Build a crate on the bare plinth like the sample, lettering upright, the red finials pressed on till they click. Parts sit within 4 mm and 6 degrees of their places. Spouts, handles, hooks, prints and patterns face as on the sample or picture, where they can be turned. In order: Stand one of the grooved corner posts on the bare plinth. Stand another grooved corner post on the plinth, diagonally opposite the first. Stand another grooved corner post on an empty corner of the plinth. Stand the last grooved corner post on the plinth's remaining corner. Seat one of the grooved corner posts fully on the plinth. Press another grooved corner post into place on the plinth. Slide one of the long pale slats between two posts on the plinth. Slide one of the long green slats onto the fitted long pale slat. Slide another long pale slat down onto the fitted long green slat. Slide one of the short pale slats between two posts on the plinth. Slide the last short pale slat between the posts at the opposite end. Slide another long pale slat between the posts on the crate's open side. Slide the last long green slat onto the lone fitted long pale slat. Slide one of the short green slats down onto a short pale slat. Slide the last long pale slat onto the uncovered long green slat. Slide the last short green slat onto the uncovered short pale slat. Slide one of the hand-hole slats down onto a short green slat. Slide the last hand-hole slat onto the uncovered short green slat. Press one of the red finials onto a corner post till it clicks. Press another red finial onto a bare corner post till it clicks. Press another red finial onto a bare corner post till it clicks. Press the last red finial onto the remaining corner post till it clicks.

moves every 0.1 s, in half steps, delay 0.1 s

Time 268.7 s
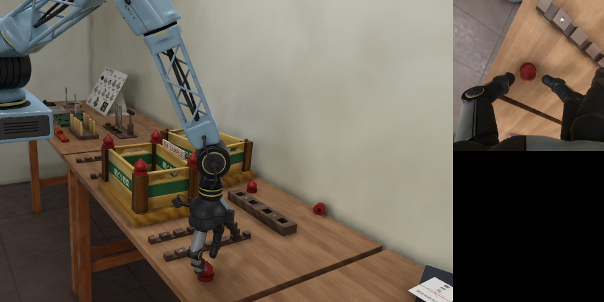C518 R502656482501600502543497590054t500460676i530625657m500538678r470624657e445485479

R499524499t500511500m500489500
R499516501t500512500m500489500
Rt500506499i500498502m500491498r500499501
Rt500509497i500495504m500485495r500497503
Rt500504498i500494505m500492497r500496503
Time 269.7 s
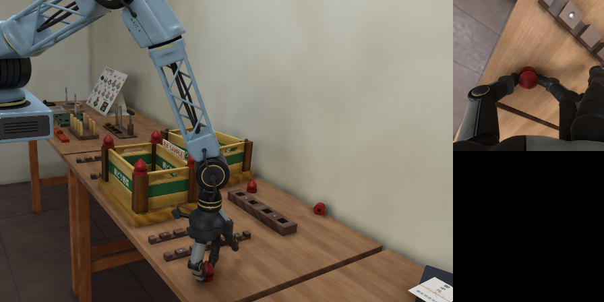C518 R502662482501600502543497590031t500471676i530617664m500525677r470619662e448490479

Rt500509497i500497502m500487496r500496503
Ri500497502m500486496r500497502
R500494500t500510497m500485495
R500482500t500510497i500498502m500483495r500497502
R500456503501502499500t500511497i500498502r500497502
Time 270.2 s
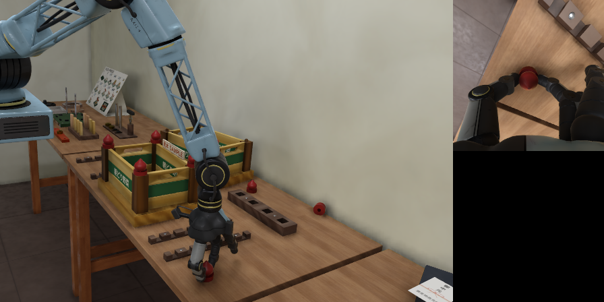C518 R502662482501600502543497590030t500472675i530612667m500525677r470613666e448490479

R500428506501504499500t500512496i500497502m500481494r500496502
R495406512500510500500t500513496i500499500m500481493r500497502
R492394524499514501500t500514496m500479493r500497502e451420523
R489392542500520500500i500498501m500478492r500497502e450418534
R486396553501522501500t500515495i500496502m500477492r500497502e454420547
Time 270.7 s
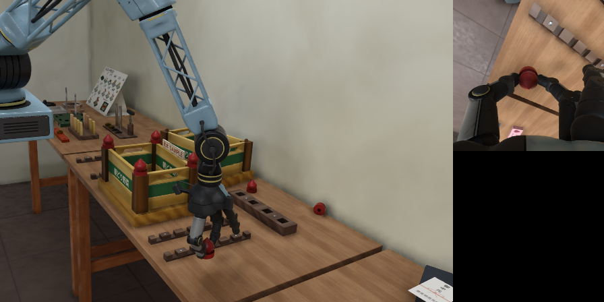C518 R501643485502600502549497587029t500472675i530609668m500525678r470609669e439475482

R484406566501522501500t500516495i500495503m500476491r500497502e459426559
R480416577500522503500e461432565
R477426588501524501500t500517494i500497502m500474490r500497501
R477434594501524501500t500518494i500497502m500473489r500498501
R474446599501522501500t500518493m500472488r500497501
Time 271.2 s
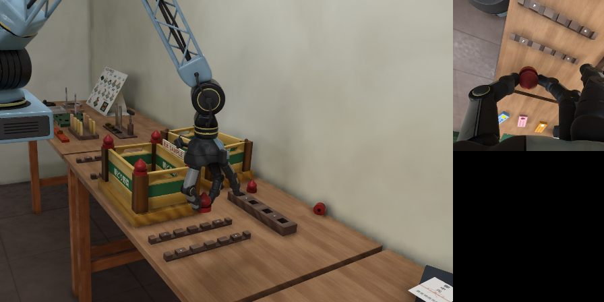C518 R497620503503600502565497576029t500473675i530605671m500525678r470605672e428456497

R473454602501522501500t500519493i500497501m500471488r500497501
R472460606501522501500t500520492i500497501m500470487r500497502
R472466609499524501500i500497501m500469487r500498501
R470470610499524501500t500521492i500498501m500468486r500498501
R471476612501522501500i500498501m500466485r500497501
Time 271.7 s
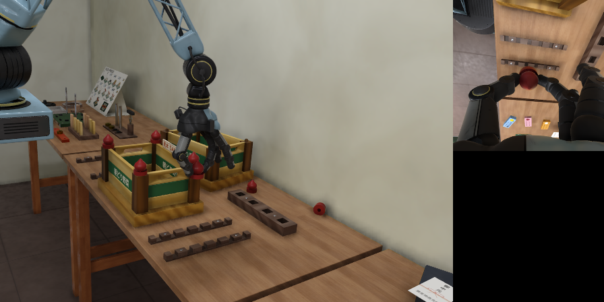C518 R489607532503600501581497558028t500473675i530600673m500525677r470600674e420444521

R470480610503522500500t500522491i500497502r500497501
R470484610501522501500t500523491m500465484r500497501
R470486613500522500500
R471488615500522500500i500498501r500498501
R471492612501524501500e488496559
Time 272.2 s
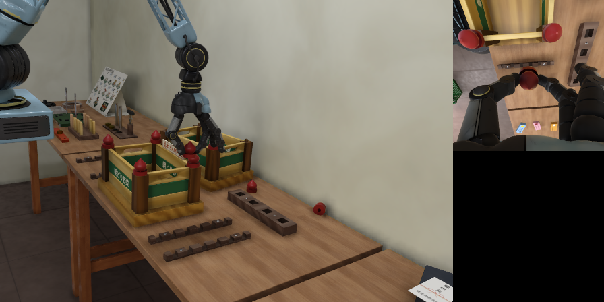C518 R483603558503600501590497543028t500473675i530597675m500525677r470596675e416440535

R471496612501524501500e493500558
R471498612500522500500e491502562
R468498614500522500500e489504566
R468500614501522499500e489506566
R470500613503522500500e489508566
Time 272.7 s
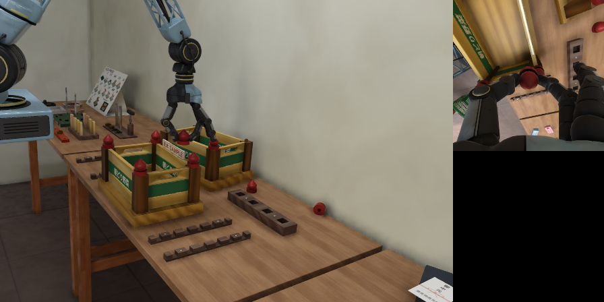C518 R476602587503600500597497523028t500473675i530596676m500525677r470595676e413440552

R471500612501522501500e489510566
R471500615500524500500e489514566
R470502613501524499500
R470502613501522499500
R471502612500522500500
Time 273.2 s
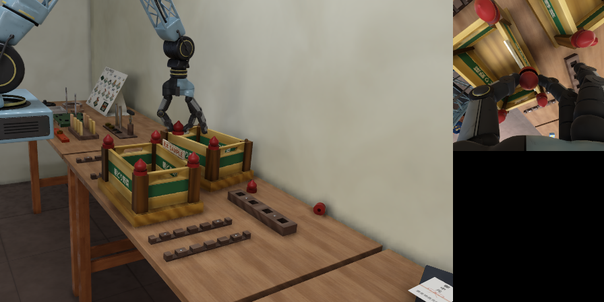C518 R468602617504600500600496502028t500473675i530596676m500525677r470595676e410443569

R470502613500522500500
R470504613500522500500
R470504613501524499500
R471506612501524499500
R470508613501522499500
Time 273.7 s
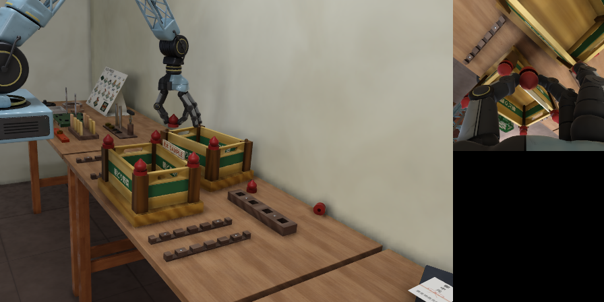C518 R461603646504600499598496481028t500473675i530596676m500525677r470595676e406449587

R471508612500522500500e488538567
R470510613500522500500e488542567
R473516610501520499500e488544567
R473522605501516499500
R479528584501512499500
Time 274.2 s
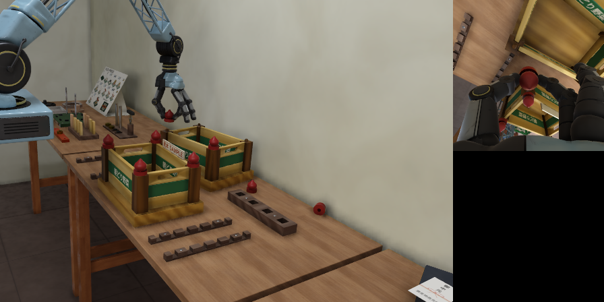C518 R454605675504600498592496462028t500473675i530596676m500525677r470595676e402459605

R486538553
R493536522
R498528504
R501514499
R501506499
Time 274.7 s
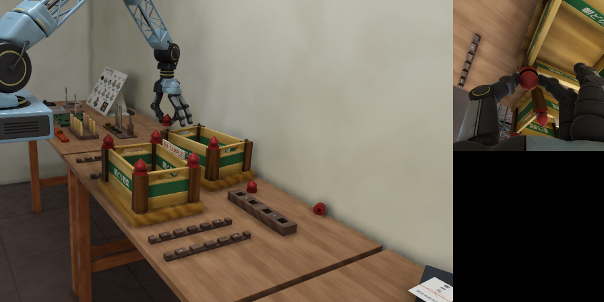C518 R450614688504600498590496457028t500473675i530596676m500525677r470595676e402468616

hold
hold
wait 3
R500498497
hold
hold
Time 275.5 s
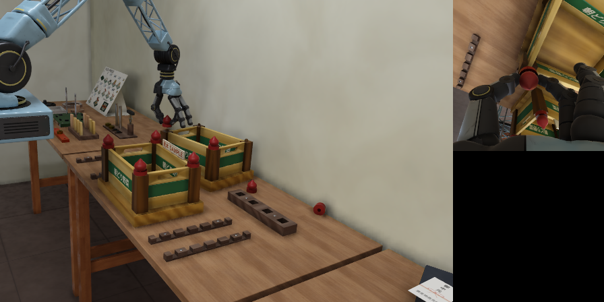C518 R451614688504600499590496457028t500473675i530596676m500525677r470595676e402468615

hold
R500506500500502500500
R499512501
R499522501
R500526500
R500528497
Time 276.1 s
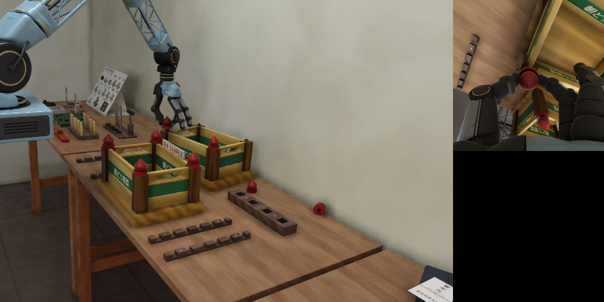C518 R450616688504600499590496457028t500473675i530596676m500525677r470595676e402469616

R500526497
R499526499
R500532500
hold
Rt500521492i500499500m500467486
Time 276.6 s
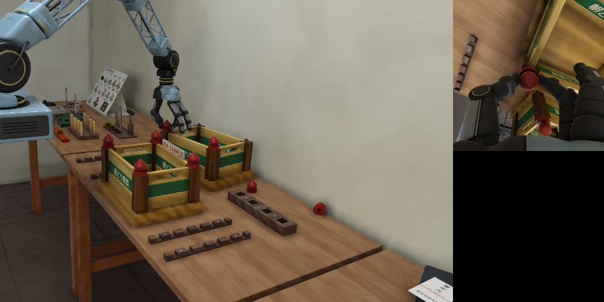C518 R450620688504600499590496457027t500474675i530596676m500524677r470595676e403471618

Rt500517494i500501500m500472489r500501500
Rt500514496i500503498m500477492r500504499
R502526496t500510498i500506497m500483496r500507497
R502516496t500506499i500509495m500489498r500509496
R502504496t500503500i500507497m500494499r500506497
R502502496t500502500i500499501m500498500r500499500
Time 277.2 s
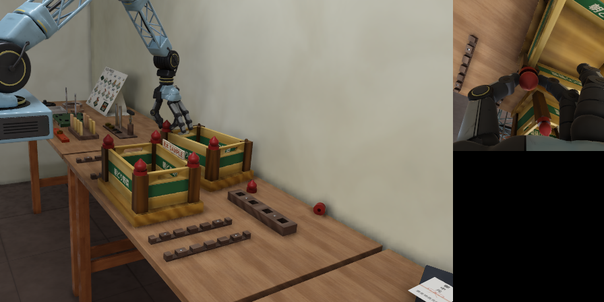C518 R450620688504600499590496457029t500472675i530602672m500525677r470603673e403471618

Rt500501500i500493503m500500499r500494503
R500504497t500500499i500493503m500500499
Rm500500499
Rt500499500
Rt500497500m500502500
Rt500492501i500509496m500507501r500509495
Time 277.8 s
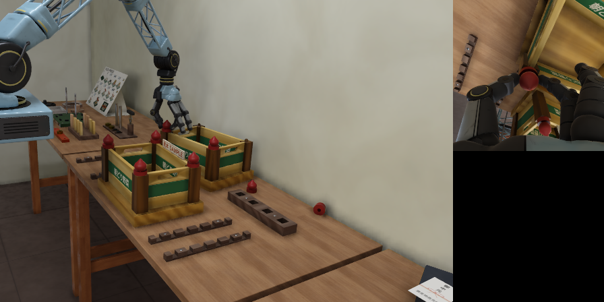C518 R450620688504600499590496457033t500471675i530597675m500527677r470598675e403471618

Rt500487501i500515492m500512501r500516490
Rt500487501i500516490r500519487
Rt500494501i500516489m500506501r500516489
Ri500514490r500511492
R500498500t500501500i500510492r500508494
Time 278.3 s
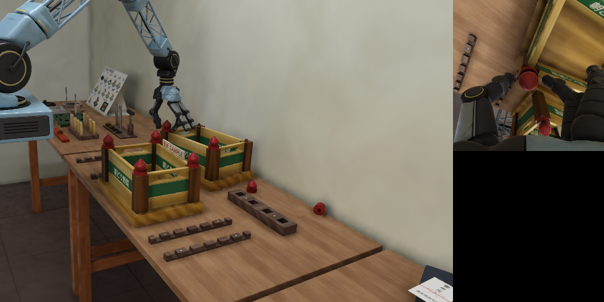C518 R450620688504600499590496457057t500458676i530617663m500539678r470619662e403471618

R500488500m500499500
R500472500i500502498
R501444499i500505496
R507420496
R525416486i500504497
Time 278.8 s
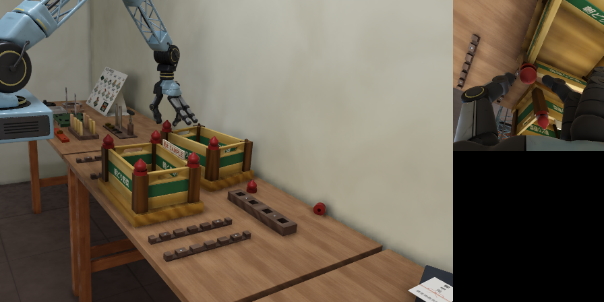C518 R451612688504600499590496457056t500459676i530623659m500538678r470624657e401468616

R547426474i500501499
R572452460
R589474449e546498464
R599496443
R602508443i500502498
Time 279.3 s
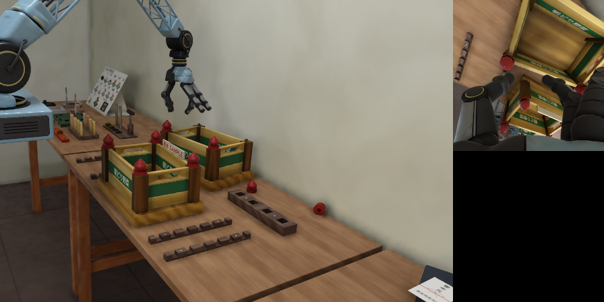C518 R466599679504600499590496457056t500459676i530623659m500538678r470624657e405461606

R598518444
R596522446
R596528446
R598528444500500500500
R595534444
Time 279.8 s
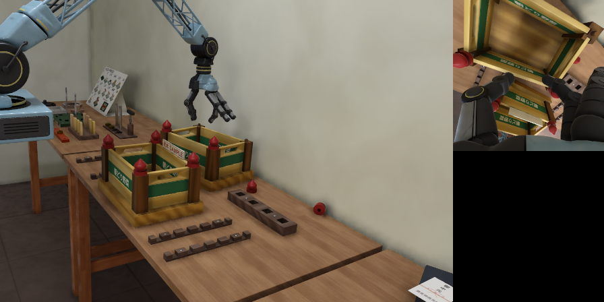C518 R491604664504600498590496457056t500459676i530623659m500538678r470624657e419467600

R596534446
R595536447
R595538447i500503497
R595538447
R594540445e561552472
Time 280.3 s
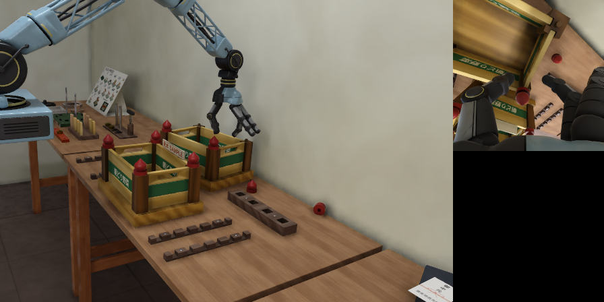C518 R516613650503600498590496457056t500459676i530623659m500538678r470624657e434478596

R592542447
R591548448
R579562456
R566580462
R544592474
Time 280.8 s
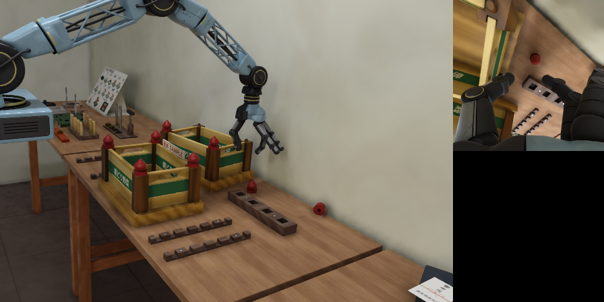C518 R538626637503600498590496457056t500459676i530622659m500538678r470624657e449494590

R528596483
R512582495
R504562499
R500536500
R499522499
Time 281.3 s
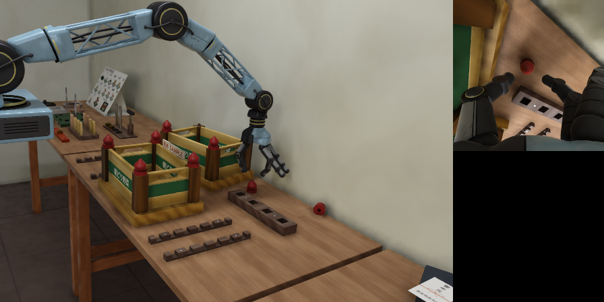C518 R543647634503600498590496457056t500459676i530622659m500538678r470624657e457511590

R500508500
hold
hold
R499508501
R500518503
R500530503
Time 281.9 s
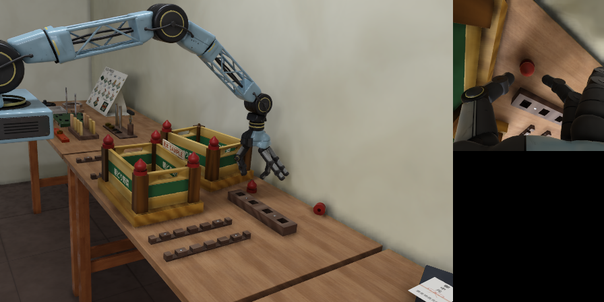C518 R543649634504600498590496457056t500459676i530622659m500538678r470624657e457513590

R500538500t500502500i500502498m500498500
R500544500t500505500m500495500
R500548500t500508500m500491500
R500540500t500511500i500503497m500489500
R500526500t500512500m500488500
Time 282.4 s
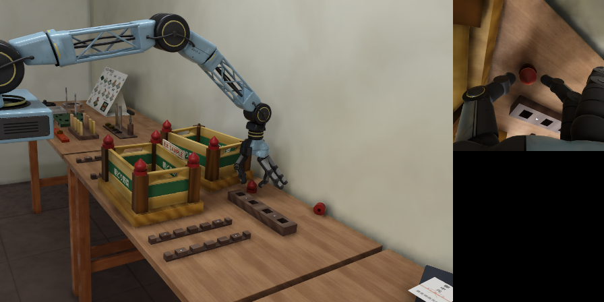C518 R543659634503600498590496457048t500463676i530621660m500534678r470624657e459521592

Rt500503499i500503497m500495499
Rt500508498i500501499m500488496r500497502
Rt500504499i500499500m500493498r500496503
Rt500505499m500493498r500497503
Rm500494499r500495504
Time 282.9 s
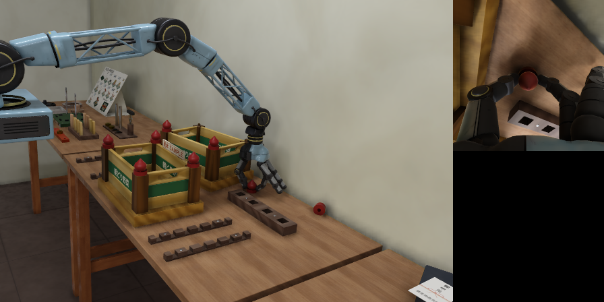C518 R543662634504600498590496457031t500470676i530618663m500525677r470621660e459523592

hold
Ri500505496r500497502
hold
R500502500
R500500500r500499501
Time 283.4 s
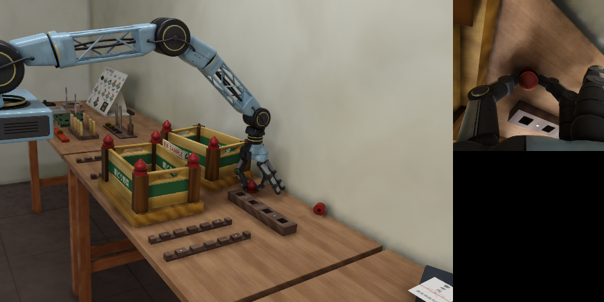C518 R543662634504600498590496457031t500471676i530617664m500525678r470617663e459523592

R500488500
R500472500
R500442503t500506499m500492498
R496418504i500501499m500491497r500499501
R491400514t500507498m500490497r500498501
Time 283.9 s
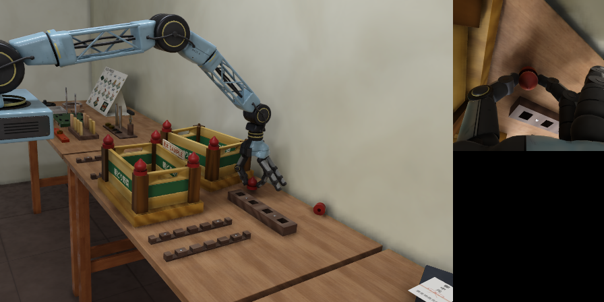C518 R543656634504600498590496457031t500471676i530618663m500525678r470616664e458519592

R486392521t500508498i500500499m500488497r500497502e476426497
R477392531t500509497i500501499m500487496r500497502e471430504
R472396538e468436507
R463406552t500510497i500503498m500485495r500497502e462444515
R459414562t500511497i500502498m500483495e462452521
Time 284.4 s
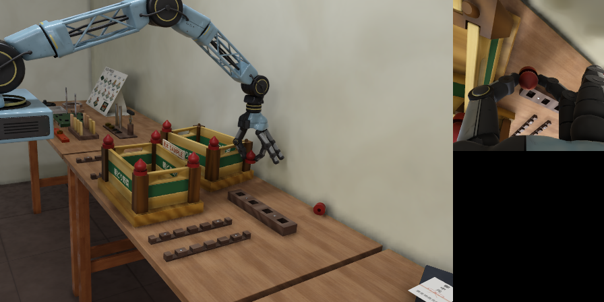C518 R538628642504600498590495457030t500472675i530614666m500525678r470613666e449497592

R451426571
R446436575t500512496m500481493r500497502
R443444583t500513496i500496503m500480493r500497502
R439454585t500514496i500493505m500479492r500497502
R439462587m500478492r500497502
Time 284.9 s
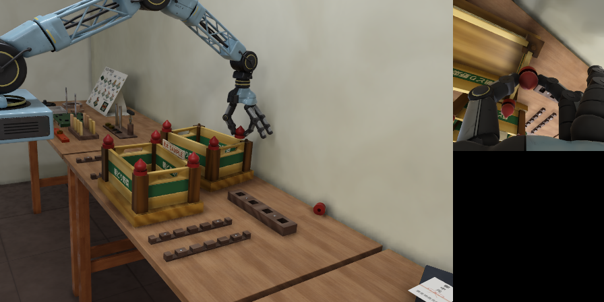C518 R527611659504600498590496457029t500472675i530615665m500524678r470610668e441490599

R437470589t500515495m500477491r500497502
R437476592t500516495i500497502m500476491r500497502
R436482593i500497502m500475490r500497502
R436486593t500517494m500474489r500497501
R436488593t500518494i500498501m500472489r500497501
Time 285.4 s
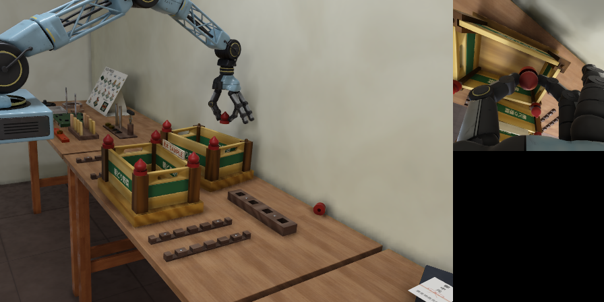C518 R509603685504600498590496457028t500473675i530607670m500524678r470605671e429490613

R436488593
R434492594t500519493i500498501m500471487r500498501
R434500594t500520493i500497502m500469487r500498502
R437510592t500521492i500496502m500468486r500497502
R443526581
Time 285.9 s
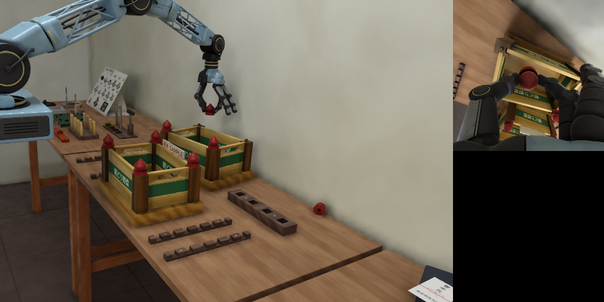C518 R494601707504600498590496457028t500473675i530605672m500524678r470602673e422496623

R453538567t500522492i500497501m500467485r500497501
R471546542t500523491i500496502m500465484r500497501
R488548519i500495502r500497501
R497536503
R499522499i500496502m500464483r500498501
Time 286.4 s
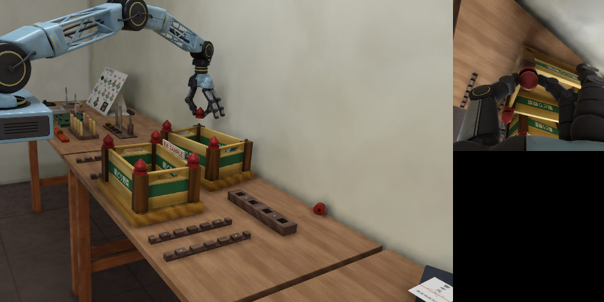C518 R484611721504600498590495457028t500473675i530599674m500524678r470597675e418509632

hold
R500504500
hold
hold
R500504500
